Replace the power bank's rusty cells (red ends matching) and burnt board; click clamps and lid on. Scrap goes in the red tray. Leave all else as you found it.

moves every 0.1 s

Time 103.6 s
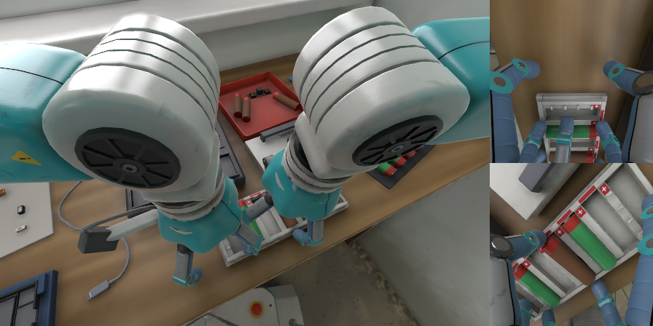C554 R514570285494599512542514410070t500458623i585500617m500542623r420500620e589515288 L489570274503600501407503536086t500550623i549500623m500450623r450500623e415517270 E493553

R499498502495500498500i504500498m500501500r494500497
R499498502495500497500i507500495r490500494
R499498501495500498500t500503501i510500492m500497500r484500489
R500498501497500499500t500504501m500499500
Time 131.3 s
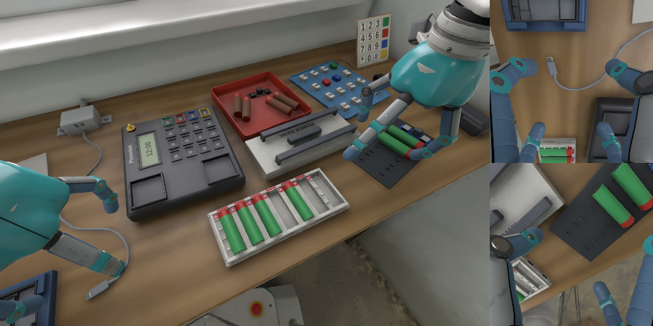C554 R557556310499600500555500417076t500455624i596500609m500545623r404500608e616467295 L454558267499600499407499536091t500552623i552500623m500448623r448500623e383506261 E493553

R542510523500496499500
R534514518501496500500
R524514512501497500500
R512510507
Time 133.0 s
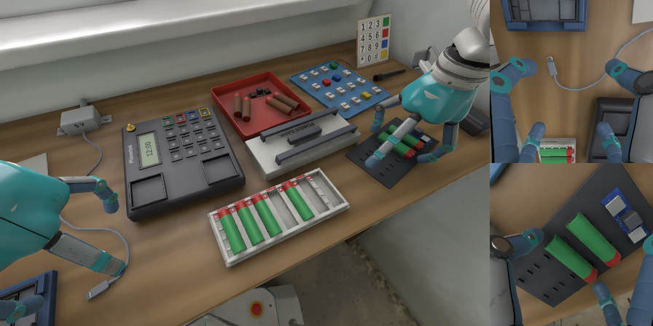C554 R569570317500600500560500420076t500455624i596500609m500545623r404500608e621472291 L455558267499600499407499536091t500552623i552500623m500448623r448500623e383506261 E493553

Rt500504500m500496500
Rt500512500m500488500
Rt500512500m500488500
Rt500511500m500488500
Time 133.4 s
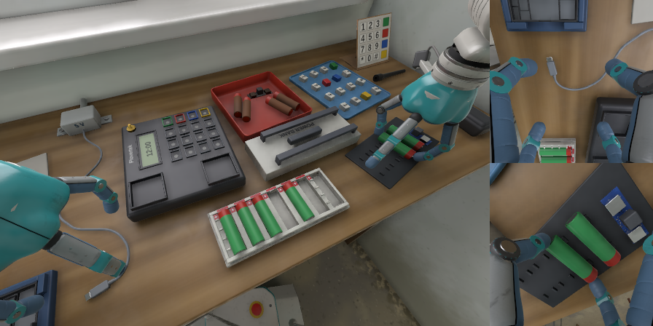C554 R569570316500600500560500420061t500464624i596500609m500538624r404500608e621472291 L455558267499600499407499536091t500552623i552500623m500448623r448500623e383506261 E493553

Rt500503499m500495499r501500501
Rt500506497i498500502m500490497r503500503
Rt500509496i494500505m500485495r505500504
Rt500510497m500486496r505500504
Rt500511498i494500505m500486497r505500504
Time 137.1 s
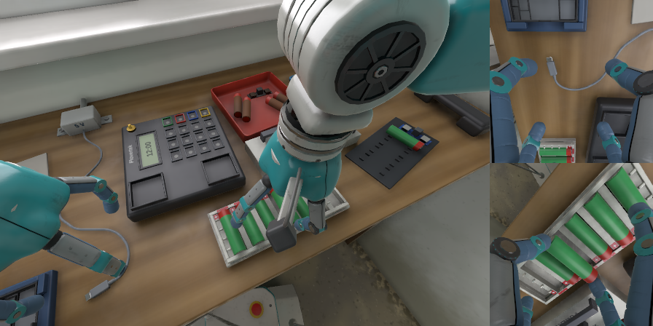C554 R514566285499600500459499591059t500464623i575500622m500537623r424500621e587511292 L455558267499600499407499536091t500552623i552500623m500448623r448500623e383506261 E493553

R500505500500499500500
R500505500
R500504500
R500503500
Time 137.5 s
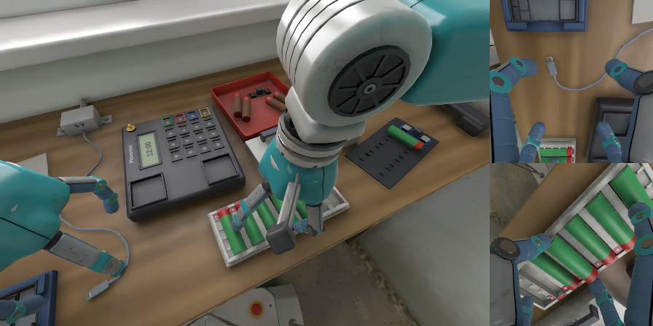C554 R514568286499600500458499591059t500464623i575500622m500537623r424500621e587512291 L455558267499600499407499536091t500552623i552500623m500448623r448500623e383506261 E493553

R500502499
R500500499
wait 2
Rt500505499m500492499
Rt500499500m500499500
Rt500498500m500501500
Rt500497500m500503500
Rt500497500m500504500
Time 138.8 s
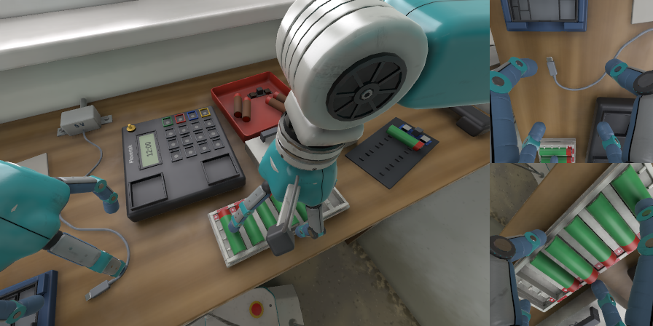C554 R514569285499600500458499591070t500458623i583500618m500542623r418500618e587512291 L455558267499600499407499536091t500552623i552500623m500448623r448500623e383506261 E493553

Ri514500491r487500492
R500497500i510500493r492500495
R500494500r494500496
R499492500t500508500i505500496m500491500r496500496
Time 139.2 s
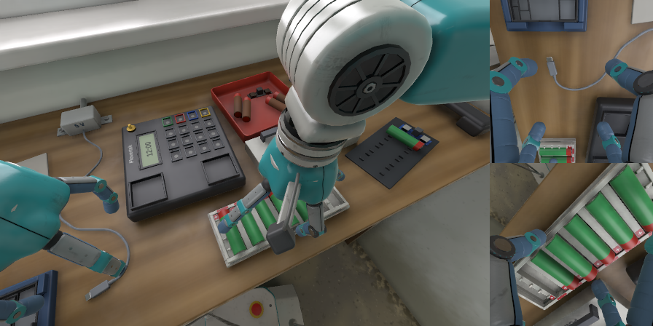C554 R514567286499600500458499591070t500458623i594500610m500542623r406500611e587512291 L455558267499600499407499536091t500552623i552500623m500448623r448500623e383506261 E493553

R499491500t500512500m500488500
R499492500t500512500m500488500
Rt500504499i499500500m500494499r499500499
R500500499t500503500i500500499m500497500r497500497
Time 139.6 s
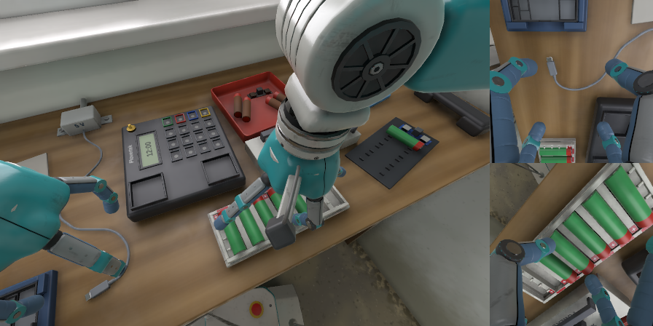C554 R514565286499600500458499591047t500469623i595500609m500530623r407500612e586511292 L455558267499600499407499536091t500552623i552500623m500448623r448500623e383506261 E493553

R500503499t500504499i499500500m500495499r497500497
R500506499t500506499i499500502m500493498r499500499
R500508499t500501500i501500500m500497500r497500497
R501509499t500499501i500500501m500502501
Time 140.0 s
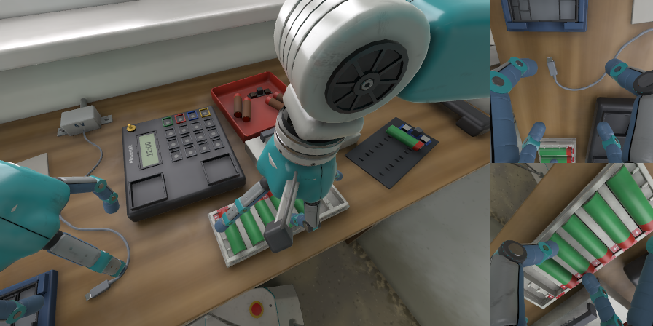C553 R514568286499600500458499591038t500473622i596500609m500525622r408500612e586512291 L455558267499600499407499536091t500552623i552500623m500448623r448500623e383506261 E493553

R501508500500499499500t500497501i501500499r497500497
Rm500505502
R501506500t500496502m500505502
Ri502500498m500506502
Rt500495502
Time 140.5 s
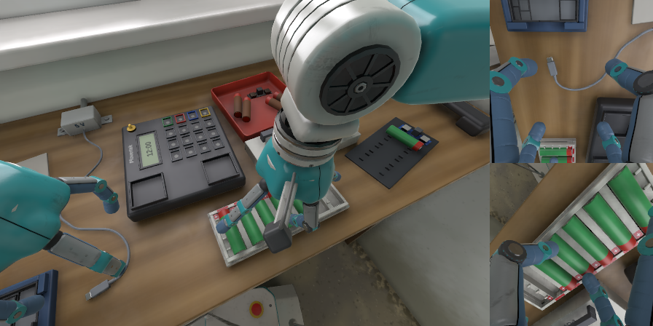C553 R513568286500600500457500590039t500474622i594500610m500526622r409500613e586512291 L455558267499600499407499536091t500552623i552500623m500448623r448500623e383506261 E493553

Rm500507502
R501503500t500491502m500510502
R501499500t500490503m500511503
R504490501t500490503m500511503
R509479504m500508502
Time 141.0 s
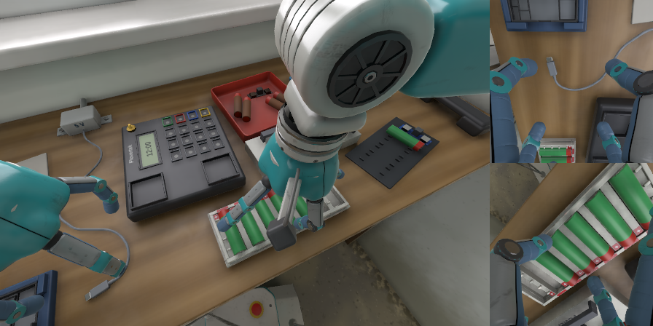C554 R515565286500600500457500590058t500465625i595500610m500536625r409500613e586511291 L455558267499600499407499536091t500552623i552500623m500448623r448500623e383506261 E493553

R517472509500498501500t500494499m500507499e518480509
R527474515500497500500t500491498m500509498e528476507
R537481521500496500500m500507498
R543490524500496500500
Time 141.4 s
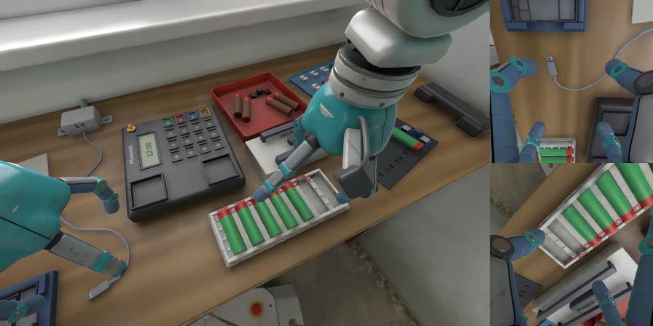C554 R528557294500600500453500588074t500456623i595500610m500544623r409500613e598502294 L455558267499600499407499536091t500552623i552500623m500448623r448500623e383506261 E493553

R546496526500496500500m500502500 L500499499
R547498526500496500500
R548499527500496499500
R548499527500496499500
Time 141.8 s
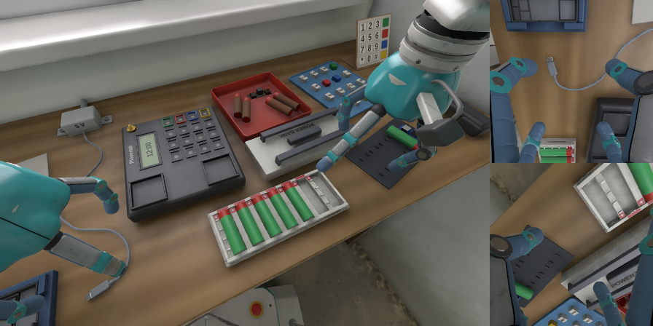C554 R548556305500600500448500585077t500455623i595500610m500545623r409500613e615493288 L454558267499600499407499536091t500552623i552500623m500448623r448500623e383506261 E493553

R548499527500495500500
R547499526500495500500
R545503524500496500500
R542510523501496500500
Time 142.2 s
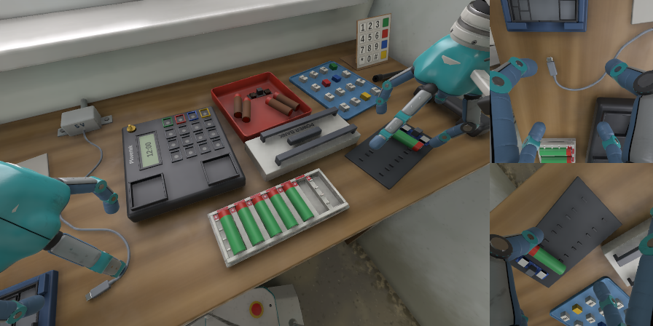C554 R567558316499600500443500582077t500455623i595500610m500545623r409500613e627485281 L454558267499600499407499536091t500552623i552500623m500448623r448500623e383506261 E493553

R534514519501496500500
R524514512
R513510506500499499500
hold
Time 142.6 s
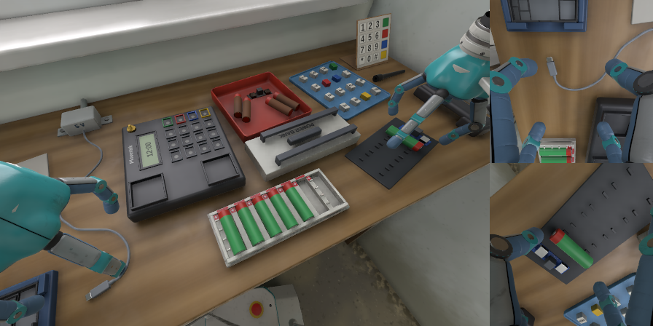C554 R576563321500600500440500580077t500455623i595500610m500545623r409500613e629484278 L454558267499600499407499536091t500552623i552500623m500448623r448500623e383506261 E493553

hold
hold
hold
R499502500
R499507501
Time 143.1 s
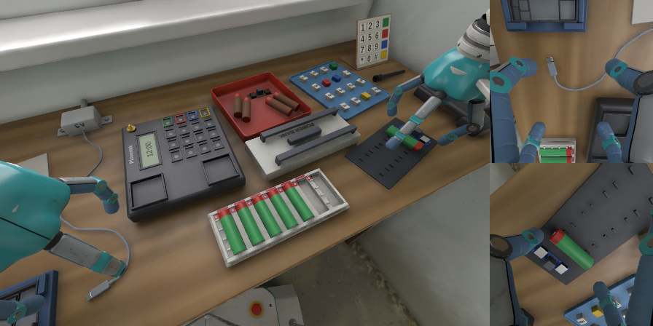C554 R576564321500600500440500580077t500455623i595500610m500545623r409500613e629485278 L454558267499600499407499536091t500552623i552500623m500448623r448500623e383506261 E493553

R499511501
R499513501
R499511501
R499507500
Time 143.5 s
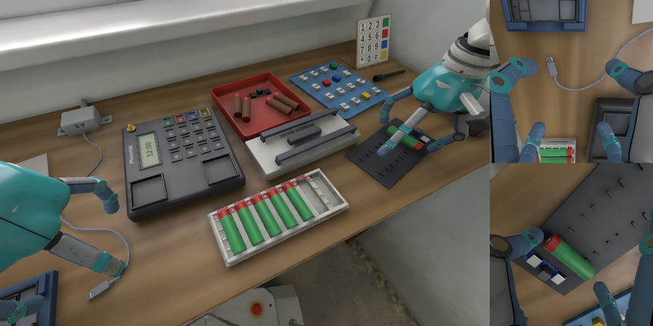C554 R576569322500600500440500580077t500455623i595500610m500545623r409500613e627488279 L454558267499600499407499536091t500552623i552500623m500448623r448500623e383506261 E493553

R500503499
hold
hold
Rt500504500i501500499m500496500r495500496
Rt500512500m500488500
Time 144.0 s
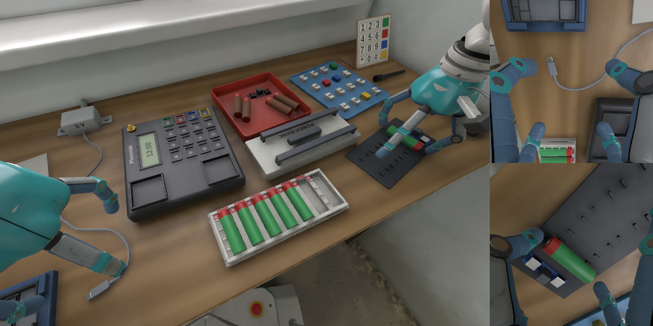C554 R575570322500600500440500580076t500455623i595500610m500545623r409500613e627489279 L454558267499600499407499536091t500552623i552500623m500448623r448500623e383506261 E493553

Rt500512500m500488500
Rt500511500m500488500
Rt500502499m500496499
Rt500505498i499500500m500490497r502500501
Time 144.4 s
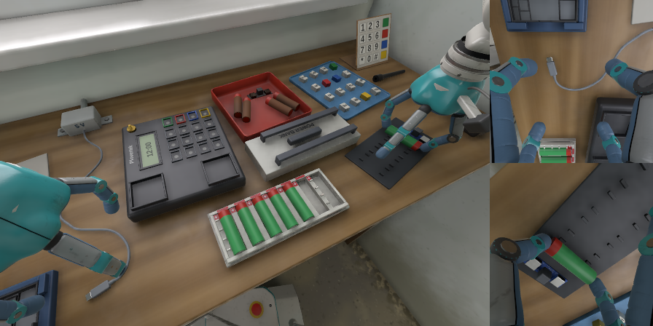C554 R576570322500600500440500580061t500464624i594500610m500538624r404500609e627488279 L454558267499600499407499536091t500552623i552500623m500448623r448500623e383506261 E493553

Rt500508497i496500503m500485495r505500504
Rt500509498i495500504m500487497r507500506
Rt500511498i495500503m500486497r506500505
Ri497500502r504500503
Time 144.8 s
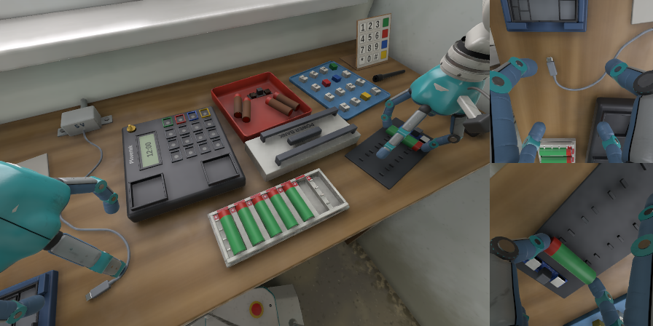C554 R576570322500600500440500580059t500463623i587500616m500536623r412500615e627488279 L454558267499600499407499536091t500552623i552500623m500448623r448500623e383506261 E493553

Rr503500502
R500498500
R500493500
R499486499500498500500i502500499r502500501
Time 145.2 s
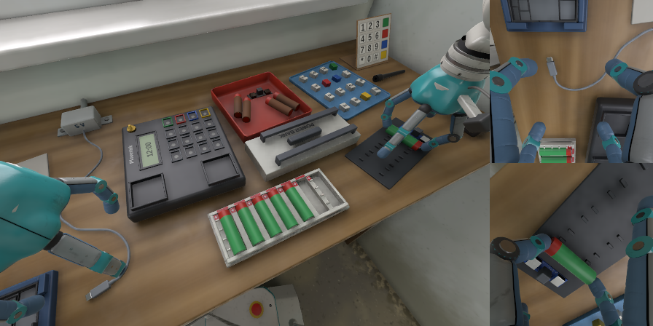C554 R575569322500600500440500580059t500464623i583500619m500537623r415500617e627488279 L454558267499600499407499536091t500552623i552500623m500448623r448500623e383506261 E493553

R496478497500491500500
R491472494500482500500r503500502
R483473490500469500500r503500502
R476479485499458500500e496488510
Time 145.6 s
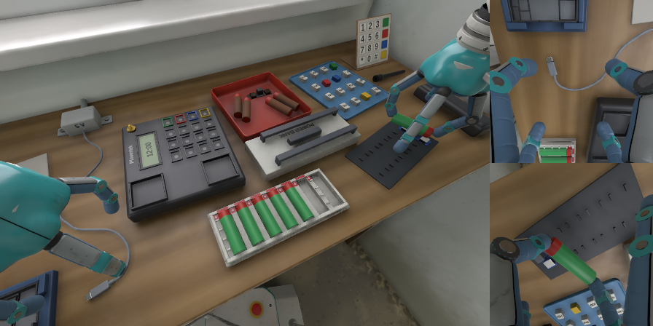C554 R572559320500600500421500561059t500464623i585500618m500537623r417500619e628483280 L454558267499600499407499536091t500552623i552500623m500448623r448500623e383506261 E493553

R471487482499451500500r501500500e491493513
R468493481500449500500e487500514
R467497480500449500500e484504515
R467499479500450500500r503500501e482504516
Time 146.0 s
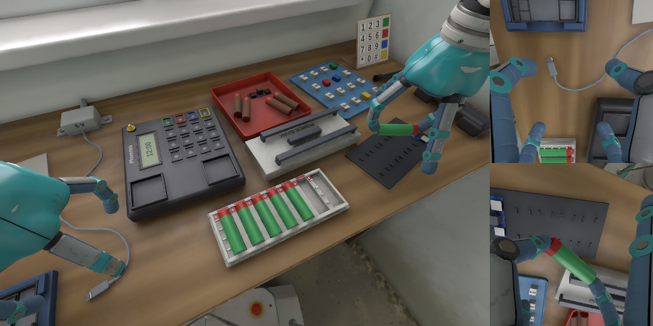C554 R559556312500600500400500492059t500464623i585500618m500537623r419500619e623482286 L454558267499600499407499536091t500552623i552500623m500448623r448500623e383506261 E493553

R467499479500449500500
R466498479500449500500r505500502
R466498480500449500500
R467499480500449500500
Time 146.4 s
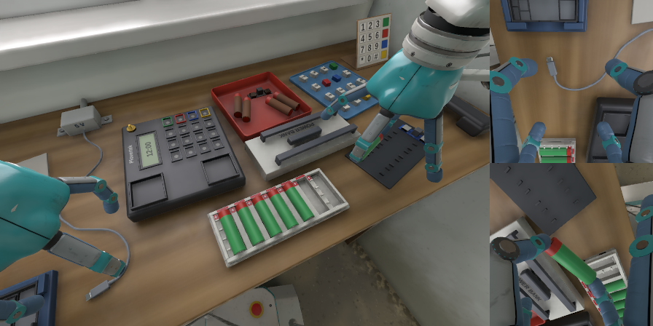C554 R544556303500600500433500425059t500464623i585500618m500537623r423500621e614483294 L454558267499600499407499536091t500552623i552500623m500448623r448500623e383506261 E493553

R468501480500450500500
R469504480500450500500
R473512483500450500500
R477518485500453500500
